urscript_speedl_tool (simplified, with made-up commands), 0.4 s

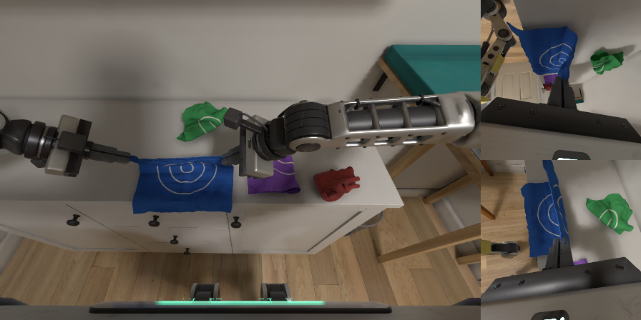R -29 369 266, -61 75 26, 2 -31 95, 2. L -270 368 271, 72 66 21, 1 -32 95, 2. Base. Head 0 54. Camera 1286, 0 81 58, 100 0 0

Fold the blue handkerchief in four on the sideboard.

right: speedl(in_tool([-0.014, -0.057, 0.018, -0.13, -0.01, -0.08]), a=5)
right: rq_move(255)
left: speedl(in_tool([0.017, -0.056, 0.014, -0.10, 0.00, 0.11]), a=5)
left: rq_move(254)
set_base([0.000, 0.000, 0.000])
set_head([0.00, 0.00])
